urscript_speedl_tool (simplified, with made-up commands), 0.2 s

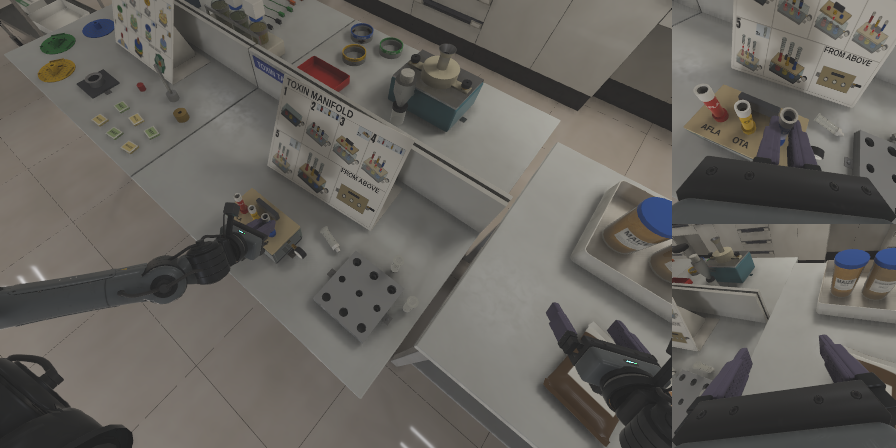R 441 557 93, 24 58 78, 96 0 -30, 94. L -177 690 353, 35 61 71, 90 0 -44, 15. Base. Head 29 63. Camera 836, 0 89 46, 100 0 0

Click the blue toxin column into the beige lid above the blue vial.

right: speedl(in_tool([0.000, 0.000, 0.000, 0.00, 0.00, 0.00]), a=5)
right: rq_move(0)
left: speedl(in_tool([-0.004, -0.011, 0.002, 0.00, 0.00, 0.00]), a=5)
left: rq_move(254)
set_base([0.000, 0.000, 0.00])
set_head([0.00, 0.00])
